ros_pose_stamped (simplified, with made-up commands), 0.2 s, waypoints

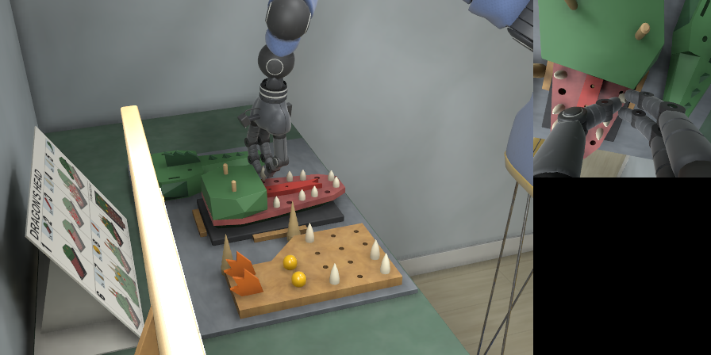R 715 -212 102, 10 -8 -99, 42 -90 12, 0, tips 0 -12 176, 15 13 178, -15 4 175. Base. Camera 869 1090 809, -10 -87 -49, -99 13 -3
pose: {position: {x: 0.7155, y: -0.2123, z: 0.1018}, orientation: {x: 0.974, y: 0.217, z: 0.038, w: 0.051}}
gripper: {position: 0.0000}
thumb: {thumb_x: 0.0000, thumb_y: -0.0120, thumb_z: 0.1756}
index: {index_x: 0.0152, index_y: 0.0134, index_z: 0.1784}
middle: {middle_x: -0.0152, middle_y: 0.0042, middle_z: 0.1753}
base: {forward: 0.0000, left: 0.0000, turn_left: 0.000}

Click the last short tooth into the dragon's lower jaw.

pose: {position: {x: 0.7163, y: -0.2120, z: 0.1004}, orientation: {x: 0.974, y: 0.216, z: 0.039, w: 0.051}}
thumb: {thumb_x: 0.0000, thumb_y: -0.0054, thumb_z: 0.1732}
index: {index_x: 0.0152, index_y: 0.0033, index_z: 0.1744}
middle: {middle_x: -0.0152, middle_y: 0.0043, middle_z: 0.1750}
base: {forward: 0.0002, left: 0.0000, turn_left: 0.000}
